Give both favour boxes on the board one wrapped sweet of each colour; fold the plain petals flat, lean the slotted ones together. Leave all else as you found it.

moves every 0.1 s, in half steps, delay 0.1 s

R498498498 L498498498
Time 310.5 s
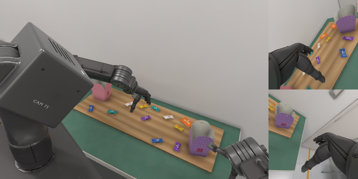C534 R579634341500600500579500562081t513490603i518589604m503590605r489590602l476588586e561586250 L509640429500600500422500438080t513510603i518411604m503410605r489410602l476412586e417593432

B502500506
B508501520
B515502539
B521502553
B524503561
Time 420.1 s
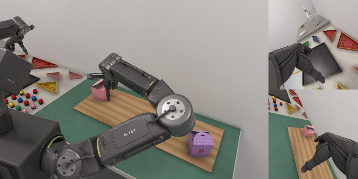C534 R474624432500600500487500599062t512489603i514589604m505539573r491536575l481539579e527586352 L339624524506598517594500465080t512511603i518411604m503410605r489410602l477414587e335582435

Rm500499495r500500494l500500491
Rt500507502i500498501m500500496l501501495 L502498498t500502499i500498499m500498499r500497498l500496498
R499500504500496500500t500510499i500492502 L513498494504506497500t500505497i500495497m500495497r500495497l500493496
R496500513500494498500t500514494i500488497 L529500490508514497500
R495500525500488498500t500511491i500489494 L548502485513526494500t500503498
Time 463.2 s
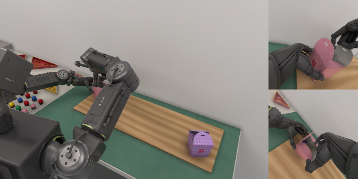C534 R456648485501599487536512593038t513505595i512573596m505536563r491533556l482533550e490591405 L451664497578542454449500414076t512507604i518417605m504417605r490423602l476422590e350641447

hold
hold
hold
hold
hold
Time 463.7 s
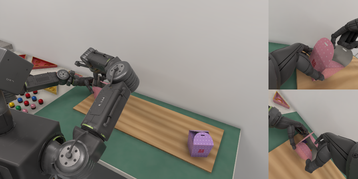C534 R456648485501599487535512593038t513505595i512573596m505536563r491533556l482533550e490591405 L451664497578542454449500414076t512507604i518417605m504417605r490423602l476422590e350641447

hold
hold
hold
R502514500
R505530503
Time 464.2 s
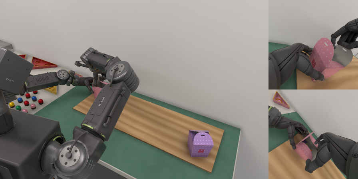C534 R456648485501599487535512593038t513505595i512573596m505536563r491533556l482533550e490591405 L451664497578542454449500414076t512507604i518417605m504417605r490423602l476422590e350641447

R507542507
R507546509
R507544505
R504542501
R502536500
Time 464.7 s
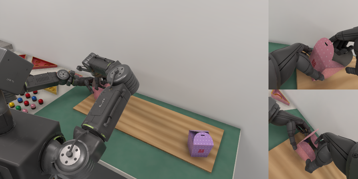C534 R458657487501599487535512593038t513505595i512573596m505536563r491533556l482533550e490596407 L451664497578542454449500414076t512507604i518417605m504417605r490423602l476422590e350641447

R500532498
R500520498
hold
hold
hold
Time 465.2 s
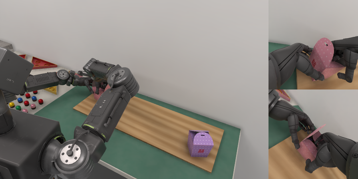C534 R458662487501599487535512593038t513505595i512573596m505536563r491533556l482533550e490599408 L451664497578542454449500414076t512507604i518417605m504417605r490423602l476422590e350641447

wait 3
R499500494
R492498485e498492498
R486496474
R486492474
R489488479
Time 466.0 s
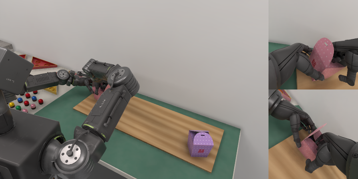C534 R457662485501599487535512593038t513505595i512573596m505536563r491533556l482533550e491597408 L451664497578542454449500414076t512507604i518417605m504417605r490423602l476422590e350641447

R494486489
R497482496
R500480498
R502480498
R502478498
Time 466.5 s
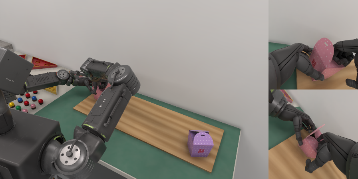C534 R455659483501599487536512593038t513505595i512573596m505536563r491533556l482533550e491595407 L451664497578542454449500414076t512507604i518417605m504417605r490423602l476422590e350641447

R499476496
R497474494
R495476491
R494476489
R494478489
